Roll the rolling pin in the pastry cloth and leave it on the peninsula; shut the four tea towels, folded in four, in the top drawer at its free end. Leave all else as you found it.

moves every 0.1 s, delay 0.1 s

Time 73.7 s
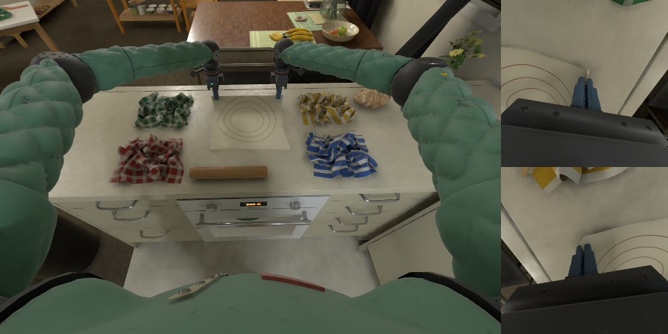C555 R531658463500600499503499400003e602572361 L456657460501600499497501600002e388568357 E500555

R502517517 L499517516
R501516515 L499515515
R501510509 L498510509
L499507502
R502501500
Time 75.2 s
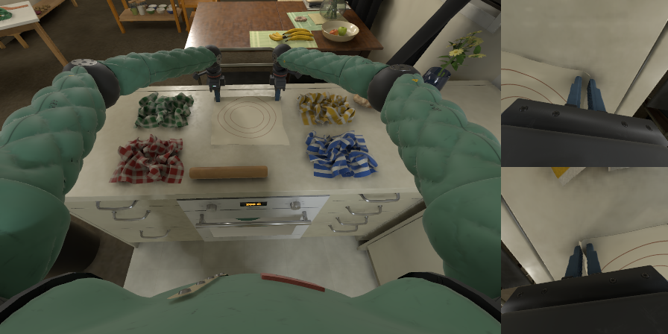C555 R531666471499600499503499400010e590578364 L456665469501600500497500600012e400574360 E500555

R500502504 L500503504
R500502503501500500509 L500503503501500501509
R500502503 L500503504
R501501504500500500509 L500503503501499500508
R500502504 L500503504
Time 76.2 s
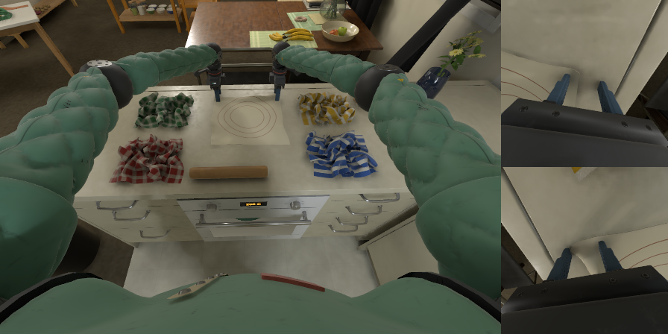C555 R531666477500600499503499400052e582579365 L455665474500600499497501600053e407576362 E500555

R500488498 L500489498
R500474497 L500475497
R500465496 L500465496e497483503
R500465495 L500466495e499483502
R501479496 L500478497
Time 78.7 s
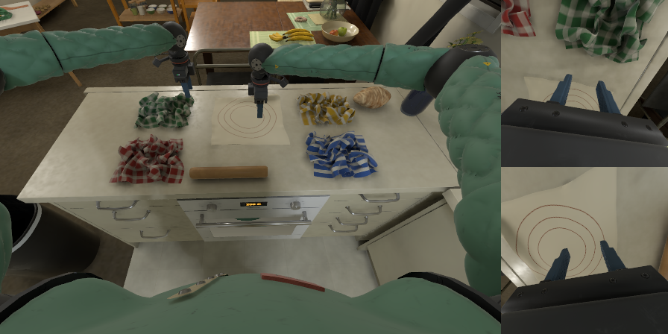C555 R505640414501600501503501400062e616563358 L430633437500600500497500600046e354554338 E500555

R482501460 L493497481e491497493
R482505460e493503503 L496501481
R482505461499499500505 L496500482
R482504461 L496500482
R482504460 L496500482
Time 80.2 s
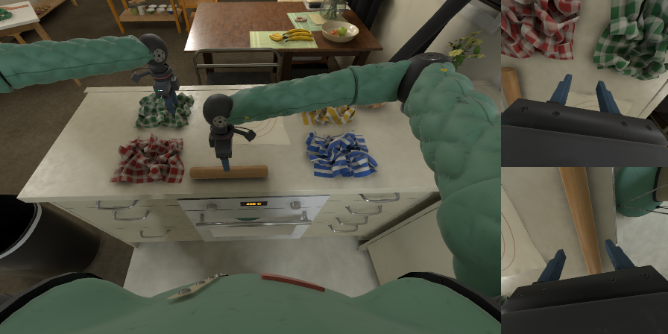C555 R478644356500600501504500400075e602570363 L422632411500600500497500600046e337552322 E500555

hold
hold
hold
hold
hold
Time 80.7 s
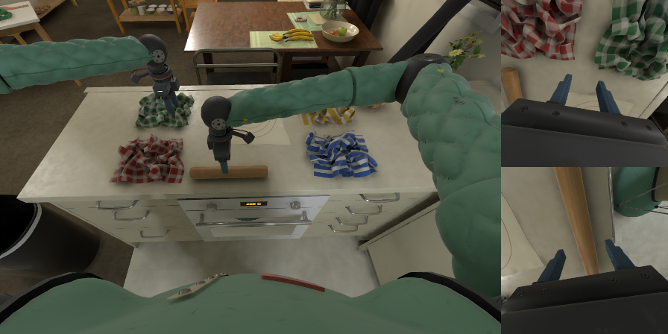C555 R477644355500600500504500400075e601571363 L422632411500600500497500600046e337552321 E500555

L501499498
hold
hold
hold
R501510499500500500497
R501520500500501500495
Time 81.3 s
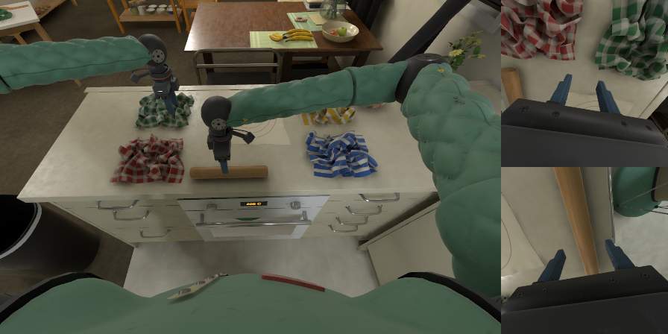C555 R477644355500600500504500400075e601571363 L422632411500600500497500600046e337552321 E500555

R502525500
R502524500
R502525499
R501524499500500500495
R501523500
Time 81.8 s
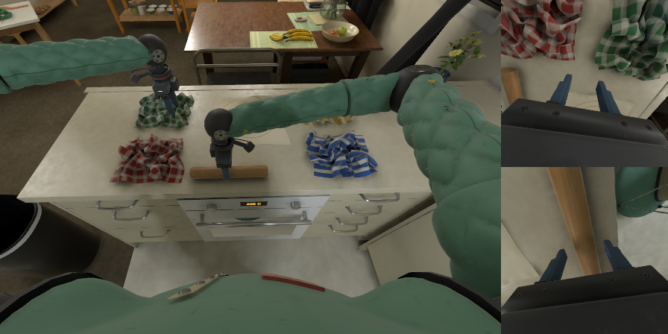C555 R478656355500600500503500400070e600577362 L422632411500600500497500600046e337552321 E500555

R501522499
R502514500e498505499
R501506499e500501500
Re499499501
R501500499500500500484
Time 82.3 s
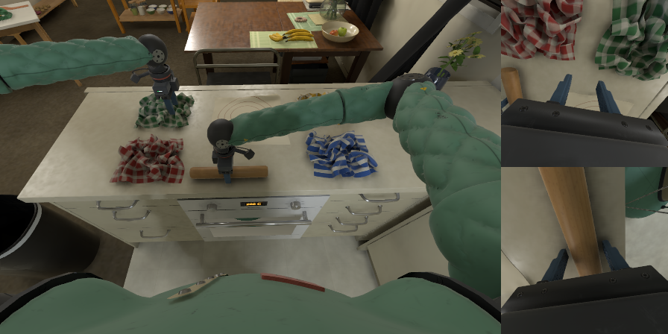C555 R478665356500600500503500400065e600582361 L422632411500600500497500600046e337552321 E500555

hold
R501500499
hold
R501501499500500500484
hold
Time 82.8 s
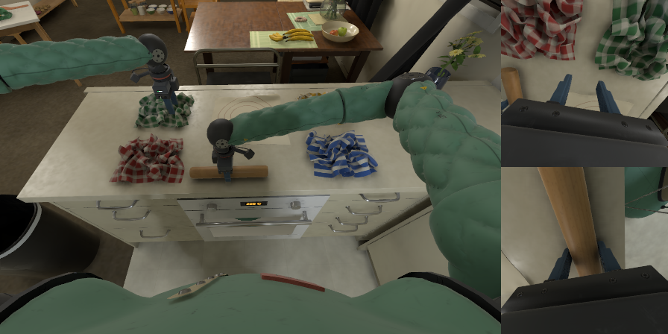C555 R478664356501600500503500400049e600581361 L422631411500600500497500600046e337552321 E500555

hold
hold
R501500499501500500490
hold
hold
hold
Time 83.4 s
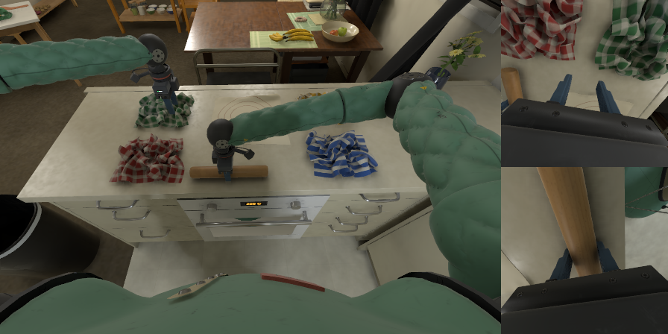C555 R478664356501600500503500400045e600581361 L422631411500600500497500600046e337552321 E500555

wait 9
R502500499
hold
hold
hold
R501491502500500501500
R501482504
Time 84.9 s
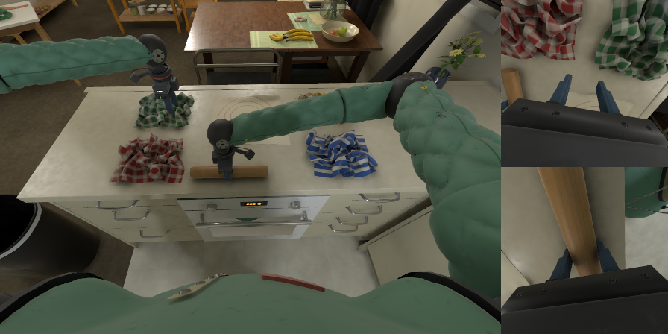C555 R478664356501600500503500400045e600581361 L422631411500600500497500600046e337552321 E500555

R502477505
R502478506
R506481517
R510484530
R514487538
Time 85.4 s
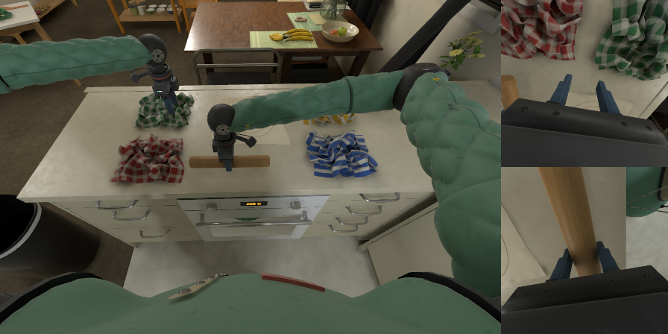C555 R480653364500600500503500400045e603574362 L422631411500600500497500600046e337552321 E500555

R514489539
R513494539
R512498541e503493500 L501500498
R512500542e500494501
R512500542e499496501
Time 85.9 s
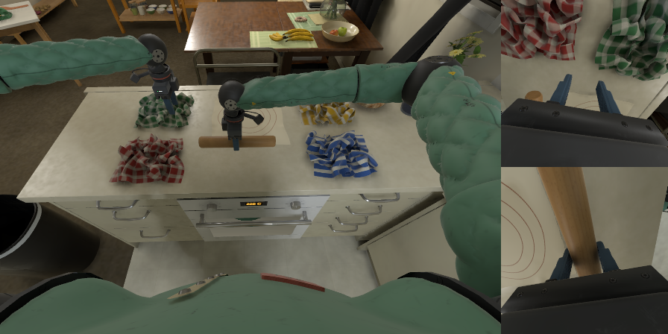C555 R485651384500600500503500400045e607571361 L422632410500600500497500600046e337552321 E500555

R513501541e498499501
R513501542e497500501
R512501540e494501502
R512500541e492500503
R512500542e492499503
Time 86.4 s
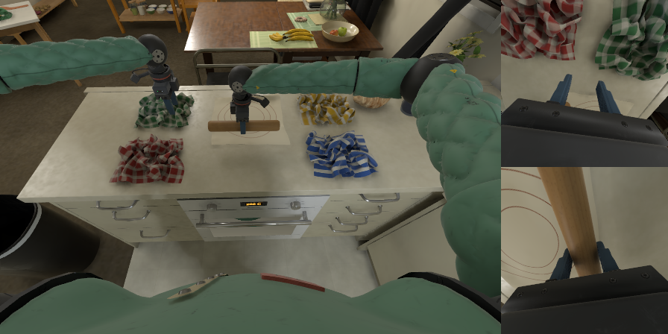C555 R491651406500600500503500400045e606570361 L422632410500600500497500600046e337552321 E500555

R511501541 L501500499
R508506533
R504511523
R502514519
R502514518
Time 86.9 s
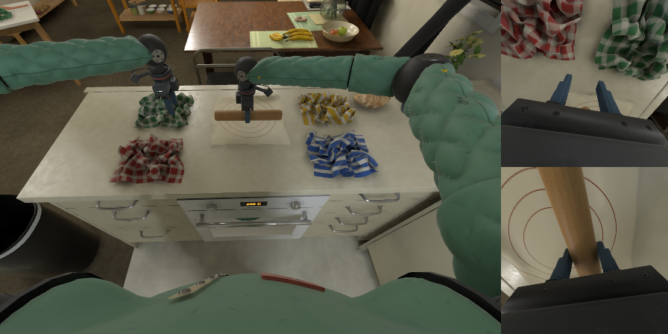C555 R495656425500600500503500400045e601571362 L422632410500600500497500600046e337552321 E500555

R501511511
R501508503
R501506499
R501505498
R500506498
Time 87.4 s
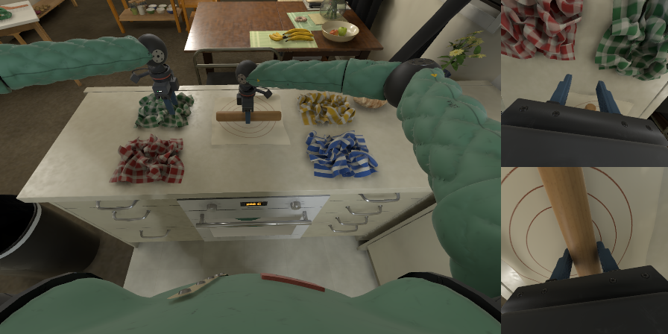C555 R495660428500600500503500400045e599574363 L422631410500600500497500600046e337552321 E500555

R501506499
R501507499
R501506499
hold
hold
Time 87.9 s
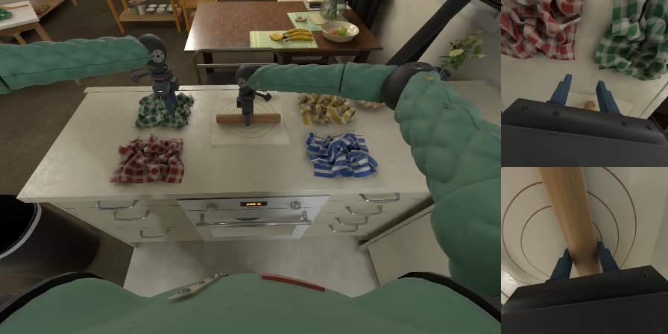C555 R495664428500600500503500400045e598576362 L422632410500600500497500600046e337552321 E500555

hold
R501500499
hold
R501501499
hold
hold
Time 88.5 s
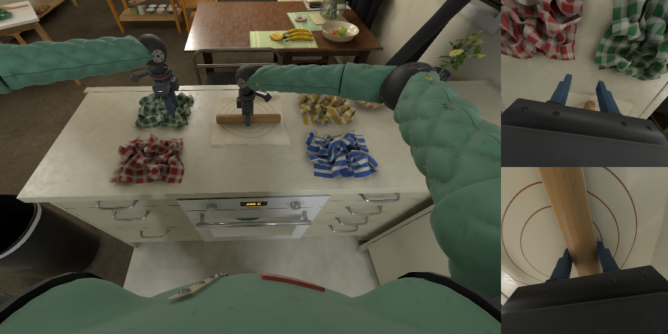C555 R495664428500600500503500400045e598576362 L422631410500600500497500600046e337552321 E500555

R501500499500500501506
hold
R501501499500500501510
hold
hold
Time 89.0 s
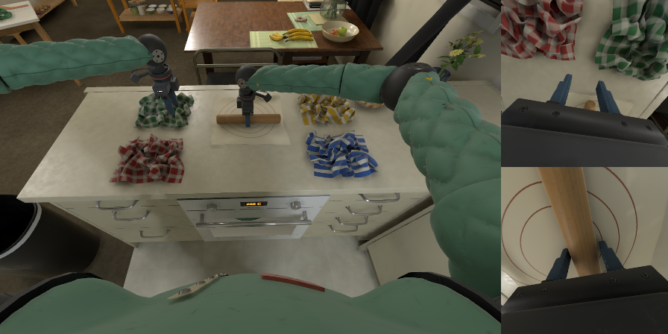C555 R495664428500600500503500400055e598576362 L422631410500600500497500600046e337552321 E500555

hold
hold
R501500499500500500492
hold
hold
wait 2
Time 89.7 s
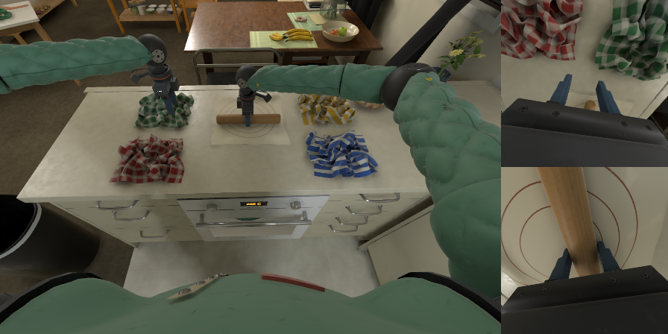C555 R495664428500600500503500400047e598576362 L422632410500600500497500600046e337552321 E500555

R501500499500500500506
hold
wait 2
R501500498500500500505
hold
R501498499
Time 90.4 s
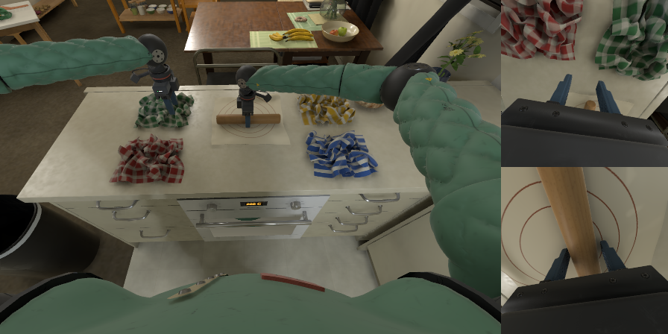C555 R495664428500600500503500400058e598576362 L422632410500600500497500600046e337552321 E500555

R501489499
R501478499
R501472499
R501472499500499500503
R501472499
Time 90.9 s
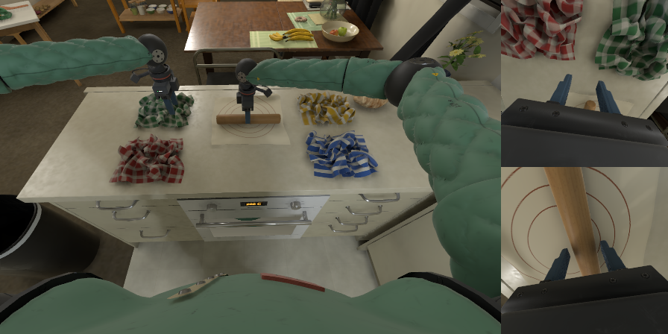C555 R495657428500600500503500400058e599572363 L422632410500600500497500600046e337552321 E500555

R501474499500500500500
R501483499
hold
R501500499
hold
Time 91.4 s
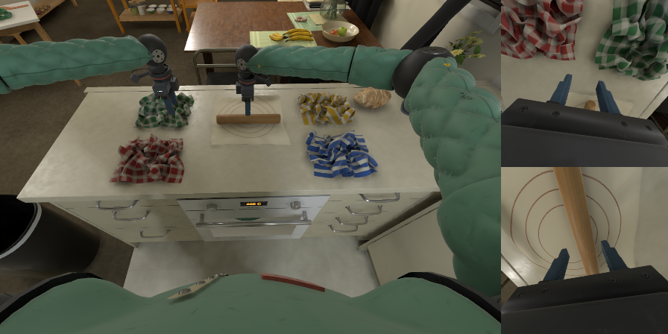C555 R495647428500600500503500400061e601567363 L422631410500600500497500600046e337552321 E500555

hold
hold
R515501488500500500493 L517507495500500500496
R530502478500500500487 L532513491500500500493e516507517
R540503473500501501500 L542517488e520508521
R538502473500501501491 L540516489501500500496e520508520
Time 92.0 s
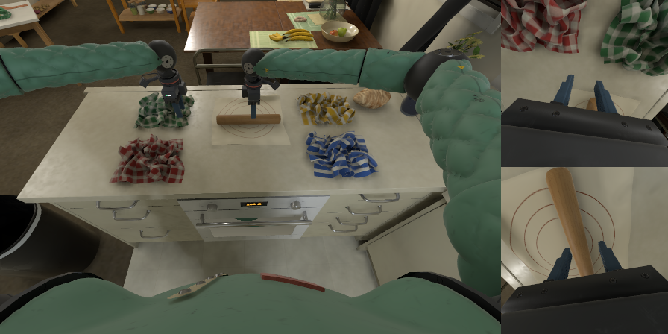C555 R503648422500600500503500400048e608568361 L431636408500600500497500600039e340554324 E500555

R537504472 L539518489500501500500e522510521
R535501473500500500494 L537515490
R536503473 L538517489
R536504473499501500494 L538517489500500500495
R537503473 L540516489e525512520
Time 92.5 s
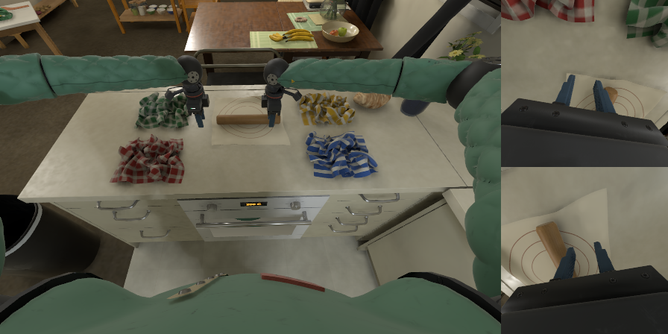C555 R523649408499600500502500400030e632567349 L453645403500600500498500600030e351559335 E500555

R534502475e529496481 L537515490501501500500e525509519
R521501484 L523510493
R508500493500500499500
hold
hold
